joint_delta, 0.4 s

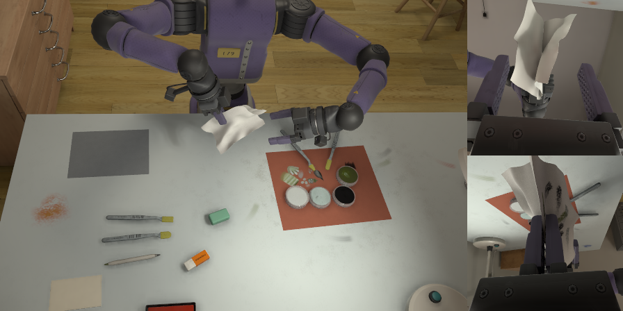R joints 127 45 -101 108 -61 70 160, 372 -63 186, 7 40 -91, -98 17 0, 2. L joints 99 53 -88 90 -30 66 105, 393 66 173, -15 -89 -44, 98 -17 0, 68. Torso joints 244. Camera 983 -156 958, -54 12 -83, 8 99 9

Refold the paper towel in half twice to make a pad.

R524443486470495554524498 L643440470510470508643501
